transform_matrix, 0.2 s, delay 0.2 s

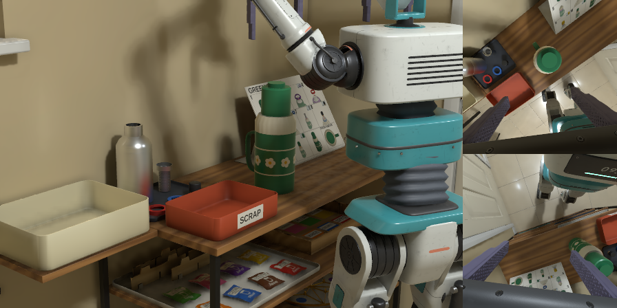R 346 -139 523, 0 0 -100, 0 100 0, 128. L 393 199 482, 0 0 -100, 0 -100 0, 128. Base. Camera -1477 1137 725, 88 -38 -27, -40 -92 0
right matrix: -1.000 0.000 0.000 0.346 0.000 1.000 0.000 -0.139 0.000 0.000 -1.000 0.523; gripper: 0.128
left matrix: 1.000 0.000 -0.002 0.393 0.000 -1.000 -0.003 0.199 -0.002 0.003 -1.000 0.482; gripper: 0.128
base: 0.000 0.000 0.000

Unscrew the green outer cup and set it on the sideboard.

right matrix: -0.999 0.045 0.002 0.363 0.045 0.998 0.046 -0.128 0.000 0.046 -0.999 0.506
left matrix: 0.907 -0.421 -0.001 0.406 -0.421 -0.907 -0.002 0.191 0.000 0.003 -1.000 0.463; gripper: 0.107
